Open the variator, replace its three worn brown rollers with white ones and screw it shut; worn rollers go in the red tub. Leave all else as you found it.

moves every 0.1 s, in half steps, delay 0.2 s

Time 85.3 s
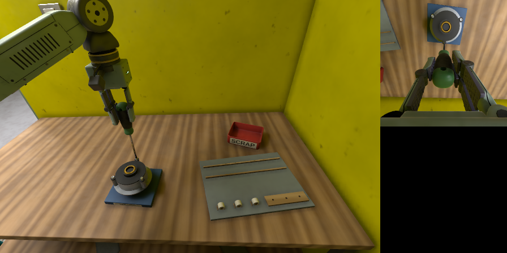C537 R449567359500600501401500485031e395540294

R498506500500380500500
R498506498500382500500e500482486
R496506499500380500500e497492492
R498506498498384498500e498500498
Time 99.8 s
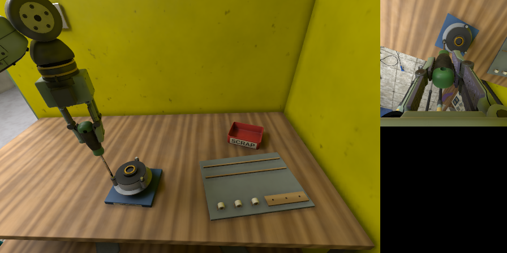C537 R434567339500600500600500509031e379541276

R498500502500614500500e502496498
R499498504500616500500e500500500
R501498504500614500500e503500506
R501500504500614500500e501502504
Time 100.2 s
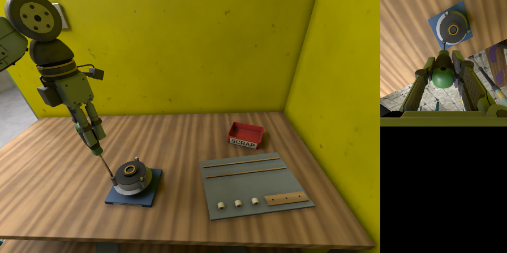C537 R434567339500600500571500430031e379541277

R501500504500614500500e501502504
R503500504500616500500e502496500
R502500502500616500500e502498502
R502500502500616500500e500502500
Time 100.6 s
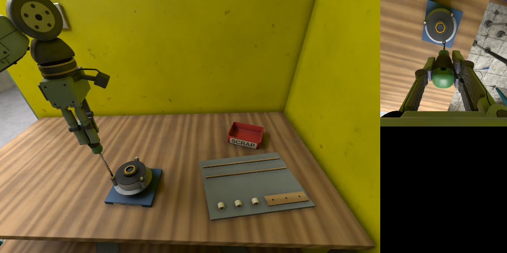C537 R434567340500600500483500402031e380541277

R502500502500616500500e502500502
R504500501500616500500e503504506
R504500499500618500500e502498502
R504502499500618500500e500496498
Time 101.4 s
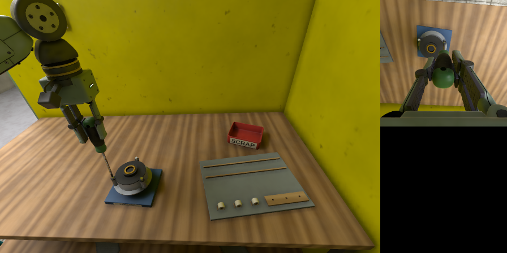C537 R435568340500600500400500509031e380542278

hold
hold
R500506500500452500500
R498506502500402500500e500482486
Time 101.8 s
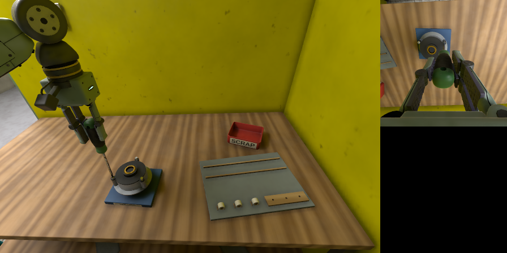C537 R435568340500600500400500506031e380542278

R496506503500384500500e499492492
R496506501500382498500e497500496
R496506501500382498500e496506499
R496506499500382500500e496506501
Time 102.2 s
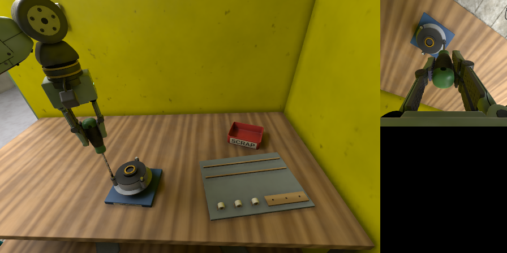C537 R435568341500600501428500430031e380539276

R498506498500380500500e496506499
R498506498500380500500e497500494
R498506498500382498500e497500494
R497506496500380498500e495506497
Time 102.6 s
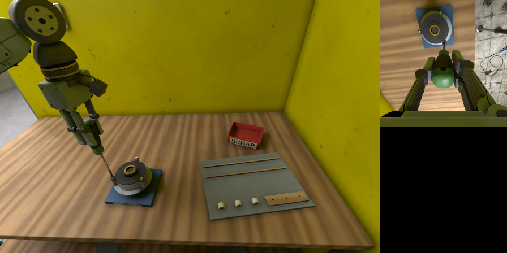C537 R434568340500600500507500400031e380539276

R499506496500380500500e496506499
R501506496500384500500e498502498
R502506498500382498500e496504499
R502506498500384498500e496506501
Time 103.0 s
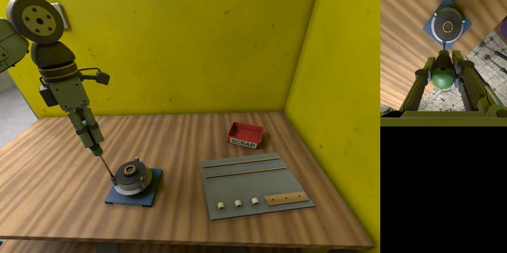C537 R434568339499600500574501433031e379540275

R502506498500380498500e498504500
R504506497500382500500e500500498
R504506499500380500500e498504500
R504506499500382500500e498504502
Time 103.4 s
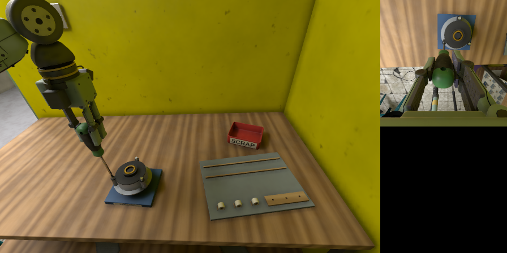C537 R434568339500600500599500513031e379540275

R504506501500380498500e500502500
R504506501500380500500e500502502
R503506504500382500500e501504504
R503504504500390500500e500500500
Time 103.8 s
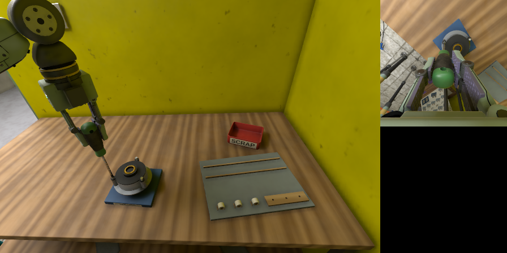C537 R435568339500600500554500584031e380539276

R500500502500430500500
R500494500500482500500e499510508
R498492498500542500500e498516512
R498494498500590500500e499508506
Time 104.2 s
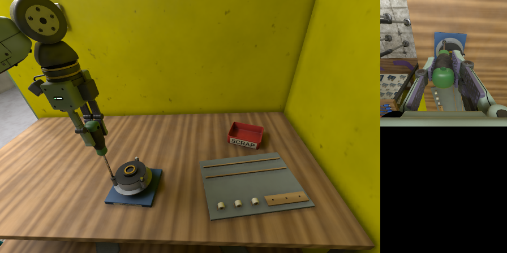C537 R436567339500600500507500600031e380540276

R498496498500610500500e499496496
R498498498500614500500e500500498
R496500501500616500500e498504500
R496500501500614500500e499496496
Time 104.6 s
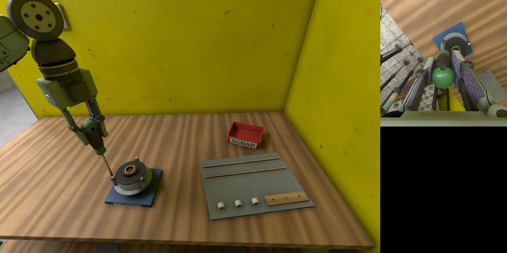C537 R435567339500600500580500560031e379541277

R496500501500618500500e498502500
R496500501500614500500e500502500
R496500503500616500500e502494498
R499498504500616500500e500502502
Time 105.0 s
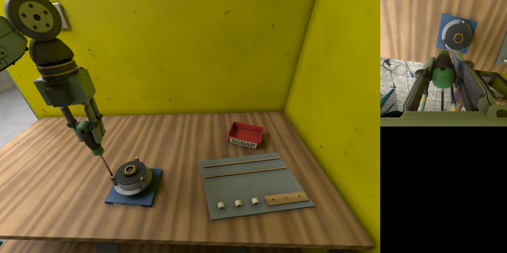C537 R434567339500600500597500477031e379541277

R501498504500616500500e500502502
R499502504500614500500e502496498
R498500502500614500500e500500502
R500500502500618500500e502498502
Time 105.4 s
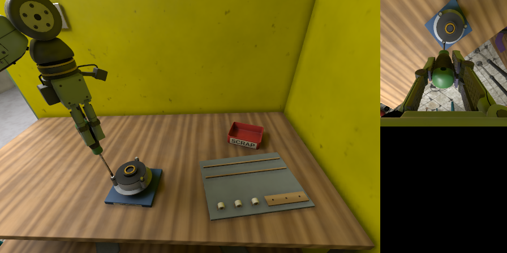C537 R434567340500600500546500411031e380541277

R503500504500618500500e503502506
R503500504500616500500e503502506
R503500504500616500500e502494500
R504500501500616500500e503500504
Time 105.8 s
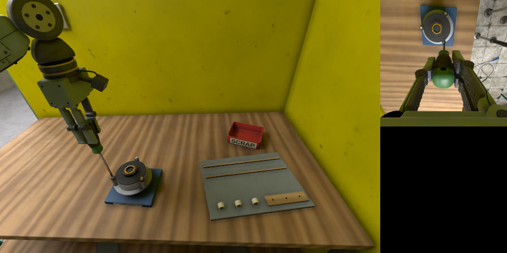C537 R434567341500600500462500408031e380541278

R504498499500616500500e502500502
R504500501500616500500e500502502
R504500499500614500500e500502502
R504504497500608500500e498504502
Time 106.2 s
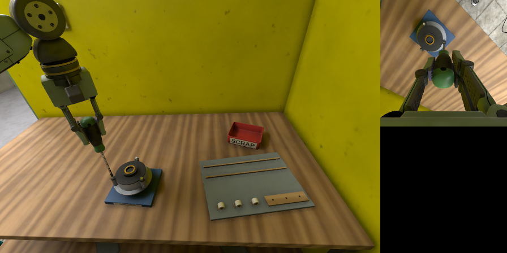C537 R435567341500600500409500459031e380541278

R502508498500568500500
R500510500500522500500
R500508500500504500500
hold
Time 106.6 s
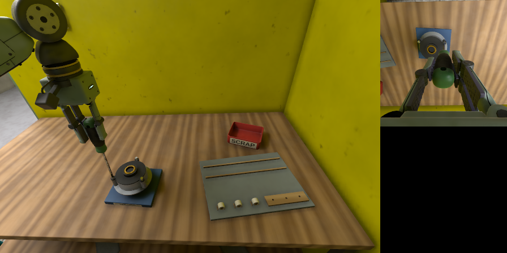C537 R435568340500600500400500510031e380542279

hold
R498506502500452500500e502480484
R498506502500404500500e503474481
R496506501500384500500e499494492
R496506501500382500500e496504499
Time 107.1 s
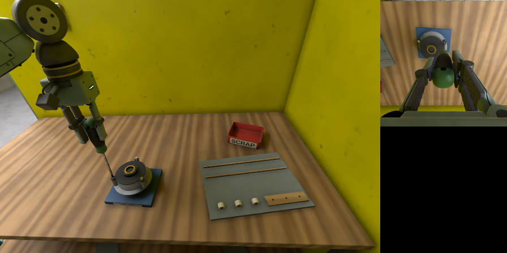C537 R435568341500600500403500476031e380539277

R496506501500382498500e498502498
R496506499500382500500e497500496
R498506498500380500500e497502496
R498506498498382500500e496506499
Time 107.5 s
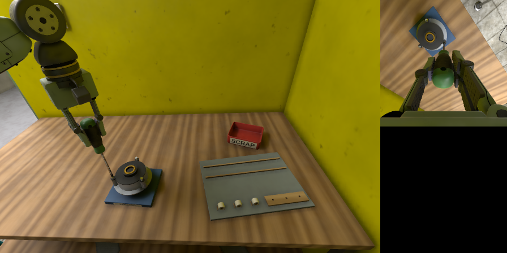C537 R434568340500600500445500416031e380539276

R498506498498380498500e496504499
R497506496500382498500e495502497
R499506496500380500500e497502496
R501506496500380500500e498506500
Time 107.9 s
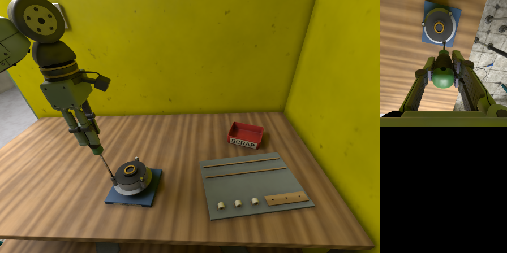C537 R434568340500600500528500404031e379539275

R502506498500384500500e498504500
R502506498500382498500e498500498
R502506498500384498500e498504500
R504506497500384500500e498506500
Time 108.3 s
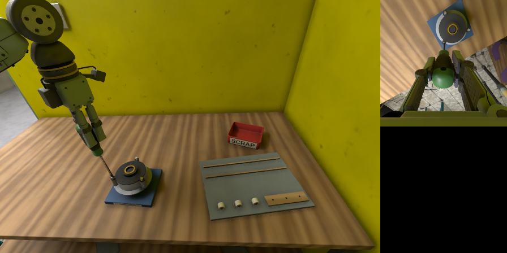C537 R434568339500600500592500460031e379539275

R504506499500382500500e500502500
R504506499500380498500e500502502
R504506501500380498500e498504502
R504506501500384500500e500502502
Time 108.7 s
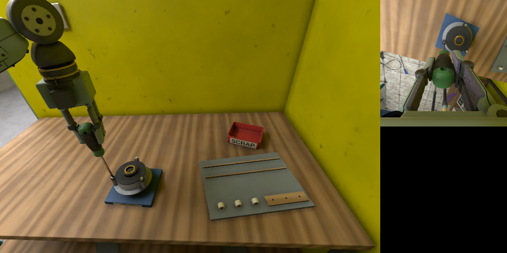C537 R435568339500600500590500544031e379540275

R505506503500384500500e501502504
R503506504500388498500e500502502
R500500502500430498500e501502504
R500494500500482500500e501510510
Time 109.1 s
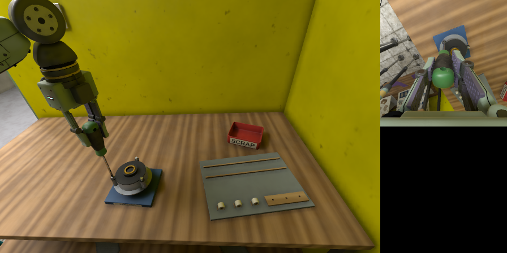C537 R436568339500600500516500599031e380539276

R500492500500542500500e501504506
R498494498500590500500e501506506
R496496499500610500500e498504500
R496500499500614500500e499496494
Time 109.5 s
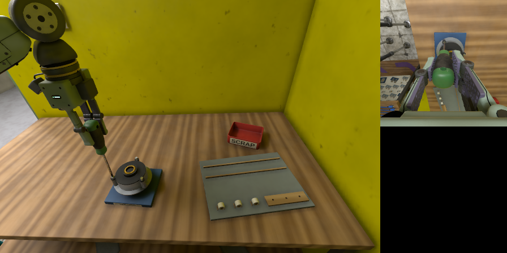C537 R436567339500600500529500596031e380541277

R496500499500616500500e498500498
R496500499500616500500e498500498
R498500502500616500500e500498498
R496500503500618500500e502498500
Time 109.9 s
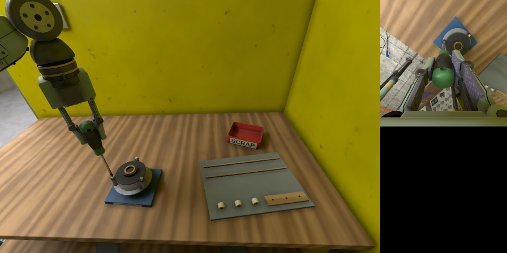C537 R435566339500600500595500531031e379541277

R498498502500618500500e502496498
R498498502500614500500e500500502
R499500504500614500500e501504504
R499500504500616500500e500502502
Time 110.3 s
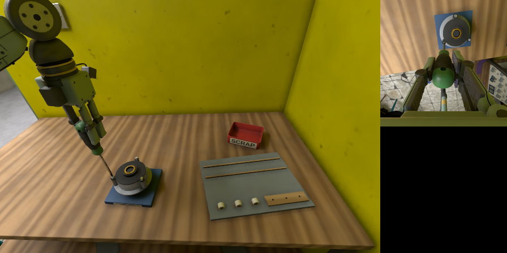C537 R434566339500600500585500448031e379541277

R501500504500614500500e500502502
R501498504500618500500e502496500
R501500504500618500500e502498502
R502500502500616500500e501504504
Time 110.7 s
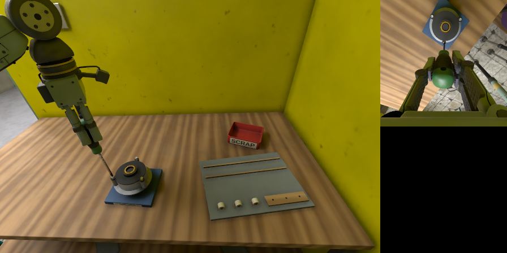C537 R434566340500600500515500401031e380541277

R504500501500616500500e502498502
R504500501500616500500e501506506
R504500501500616500500e503500504
R504500501500616500500e502494498
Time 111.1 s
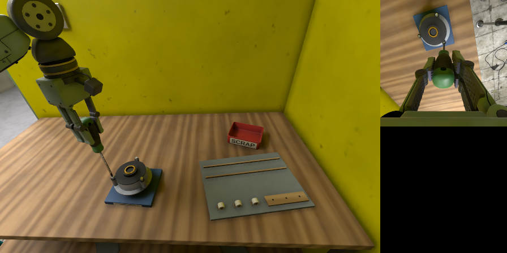C537 R435566341500600500443500418031e380541278

R504500499500616500500e500500500
R504502497500608500500e499508504
R502508500500568500500
R500512500500524500500
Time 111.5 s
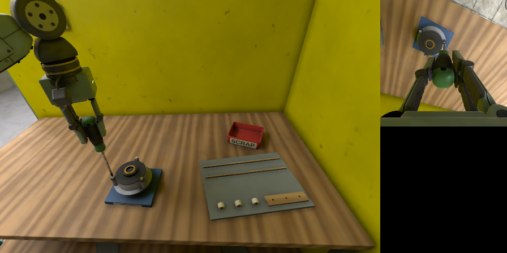C537 R435567341500600500400500490031e380542279

hold
hold
R500506500
hold
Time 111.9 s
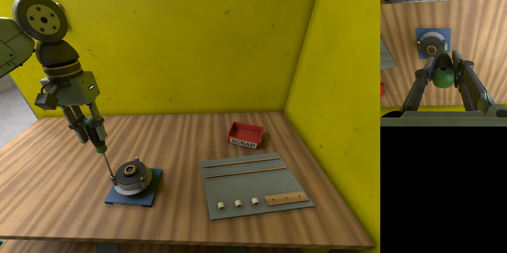C537 R435568340500600500401500510031e380543279

R500506500500492500500
R498506500500452500500e500480484
R496506503500406500500e502476482
R496506503500386500500e499490490
R496506501500384500500e497500496
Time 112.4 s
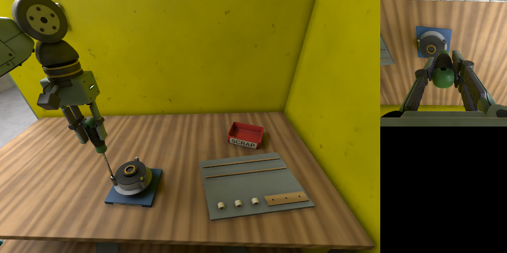C537 R435568341500600500403500476031e380540277

R496506501500382500500e497502496
R496506499500380500500e497502496
R496506499500382500500e496504499
R498506498500382500500e495504497
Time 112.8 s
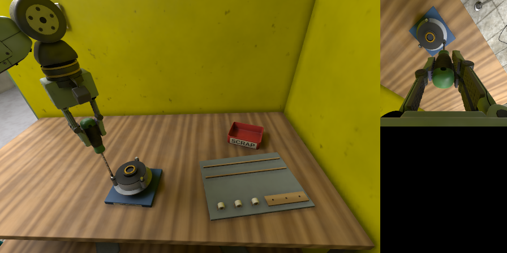C537 R434568341500600500455500411031e380539276

R497506496500380500500e495504497
R499506496500380500500e495504497
R499506496500380498500e495504497
R499506496500380498500e497502496
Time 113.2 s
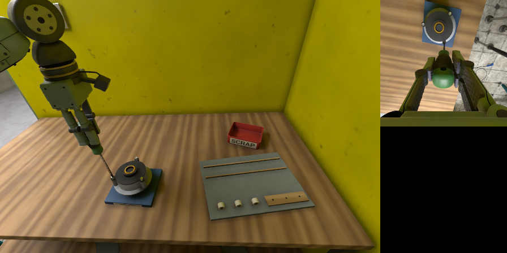C537 R434568340500600500538501408031e379540276

R502506498500382500500e498502498
R502506498500382500500e498504500
R502506498500382498500e498504500
R504506497500384498500e498502498
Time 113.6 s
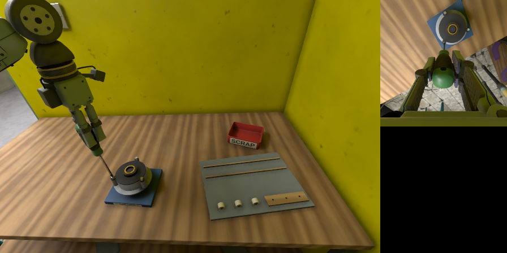C537 R434568339500600500596500470031e379540275

R504506499500384500500e500502502
R504506499500382500500e500502502
R504506501500380498500e500502502
R504506501500380498500e501504504
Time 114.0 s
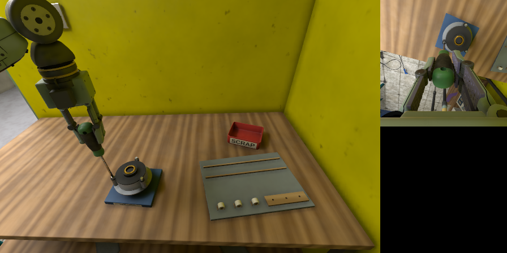C537 R435567339500600500590500543031e379540275

R505506503500380500500e501502504
R503504504500388500500e501502504
R502500502500428500500
R500494500500480500500
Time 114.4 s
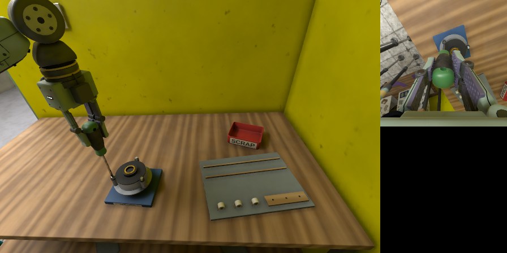C537 R436567339500600500526500597031e380539276

R498492498500542500500e501506504
R498492498500590500500e497514508
R496498499500612500500e497510505
R496500499500618500500e499496496
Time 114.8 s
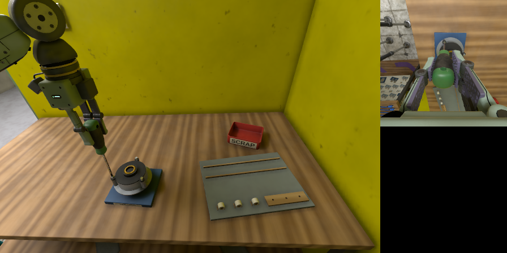C537 R435566339500600500528500596031e380541277

R496500499500614500500e498504498
R496498501500614500500e500502500
R496500503500614500500e501492496
R496500503500618500500e500502502
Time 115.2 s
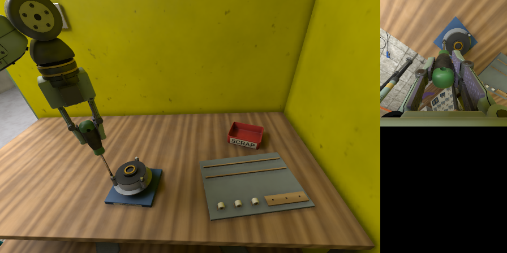C537 R435566339500600500595500531031e379541277

R498498502500614500500e501502504
R498500502500616500500e502496500
R498500502500616502500e500500502
R499500504500616500500e500500500
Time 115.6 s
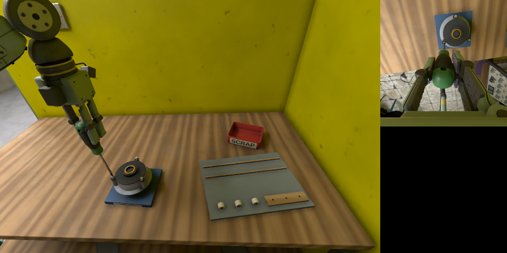C537 R434566339500600500590500457031e379541276

R501500504500614500500e502496500
R501500504500614500500e503500504
R503500504500616500500e503498504
R503500504500616500500e503504508
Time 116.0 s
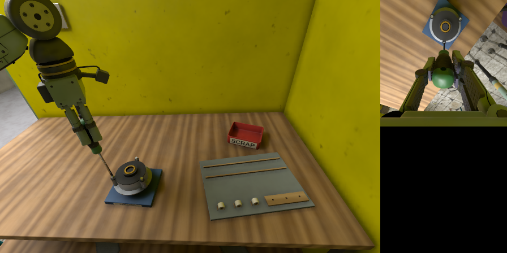C537 R434566340500600500515500401031e380541277

R502500502500614500500e503500504
R504500501500614500500e503502504
R504498501500616500500e503500504
R504500501500616500500e500500500
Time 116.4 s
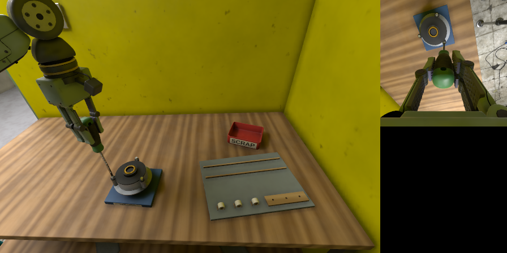C537 R435566341500600500434500425031e380541278

R504500499500618500500e500500502
R504504497500608502500e499508506
R502508498500570502500
R500512500500526500500
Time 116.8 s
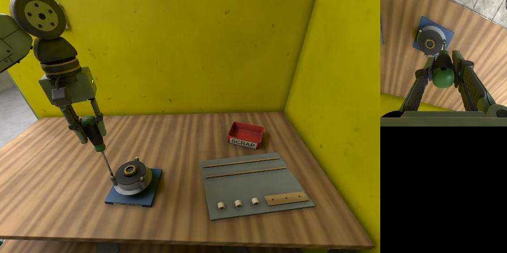C537 R435566341500600500401500489031e380542279

R500508500
hold
hold
R498506502500452500500
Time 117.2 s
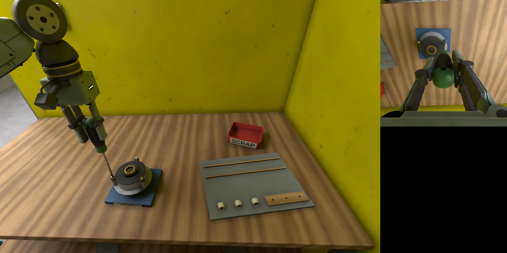C537 R436567340500600500401500510031e380543279

R496506503500404500500
R496506501500384500500e500482482
R496506501500380500500e499496492
R496506501500382500500e496506499
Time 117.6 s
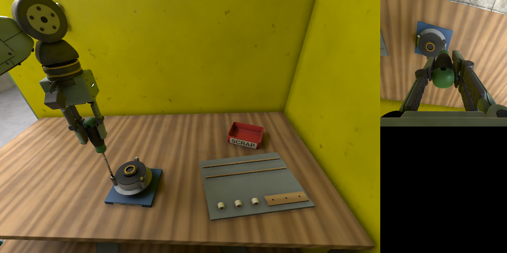C537 R435567341500600500410500456031e380539277

R496506499500382500500e496506499
R496506499500384500500e495504497
R498506498500382500500e495502495
R497506496500382500500e497500494
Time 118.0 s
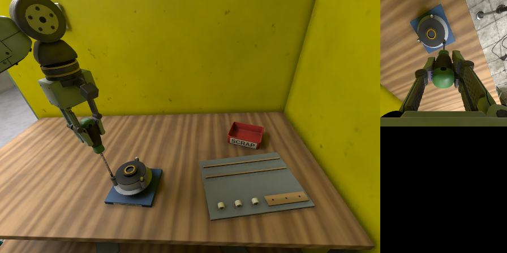C537 R434567340500600500475500403031e380540276

R499506496500382500500e495504497
R499506496500380500500e495504497
R499506496500380500500e497500496
R502506498500380500500e496506499
